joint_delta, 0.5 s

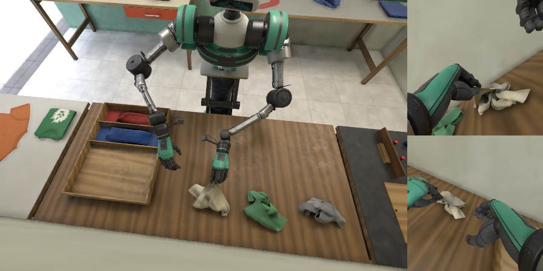R joints 56 51 -58 92 61 -45 40, 600 -176 155, 6 38 -92, 99 6 9, 55, tips 15 12 124, 21 82 125, 4 82 125, -13 82 122, -28 84 109. L joints 54 17 -78 72 -36 -49 100, 665 -2 106, 71 -7 -70, -70 6 -71, 0, tips 15 -45 124, 23 -54 127, 3 -49 126, -13 -47 121, -27 -49 110. Torso joints 311. Base. Camera 892 -28 962, -47 -5 -88, -12 99 1

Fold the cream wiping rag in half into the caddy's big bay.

R444527555457725572383500t500501500i500500500m500500500r500500500l500500500 L534626520680609487409500t504469483i496522490m502511494r500500500 B500500500
